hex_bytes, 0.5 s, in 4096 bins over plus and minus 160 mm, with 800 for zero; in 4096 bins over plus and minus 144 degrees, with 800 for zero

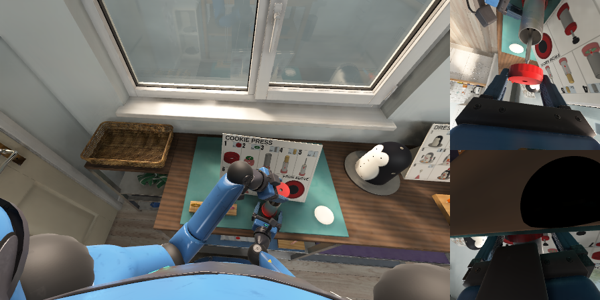R 203 853 273, 37 37 85, -91 0 40, 94. L 201 628 273, 70 71 8, -11 -1 99, 64. Base. Camera 882, 0 81 58, 100 0 0

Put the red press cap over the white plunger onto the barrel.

7FC8038058008008005BE8008008008008008006B2800800800
